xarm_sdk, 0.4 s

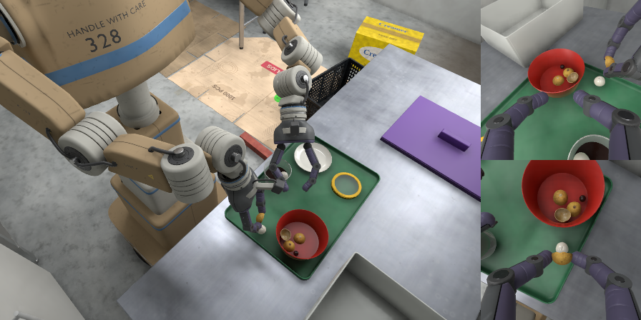R 546 -59 78, 31 15 -94, 43 -90 0, 20, tips 0 -17 146, 0 19 146. L 563 47 101, 57 -59 -57, -76 -64 -11, 30, tips 0 23 146, 0 -23 146. Base. Camera 713 -317 734, -38 43 -82, 75 67 1
right.set_servo_cartesian([546.0, -58.9, 77.8, -179.8, -20.3, 25.5])
right.set_gripper_position(134)
right.move_thumb(0.0, -17.4, 145.9)
right.move_index(0.0, 19.1, 146.4)
left.set_servo_cartesian([563.3, 47.3, 100.6, -169.3, -54.3, -58.8])
left.set_gripper_position(200)
left.move_thumb(0.0, 23.4, 146.2)
left.move_index(0.0, -22.9, 146.4)
base.move(0.0, 0.0, 0.0)

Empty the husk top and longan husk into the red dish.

right.set_servo_cartesian([564.9, -50.3, 81.1, -180.8, -26.0, 26.1])
right.set_gripper_position(35)
right.move_thumb(0.0, -8.7, 142.9)
right.move_index(0.0, 6.3, 142.3)
left.set_servo_cartesian([563.2, 47.4, 100.5, -169.3, -54.3, -58.8])
left.set_gripper_position(199)
left.move_thumb(0.0, 23.7, 146.3)
left.move_index(0.0, -22.5, 146.4)
base.move(0.0, -0.1, 0.0)
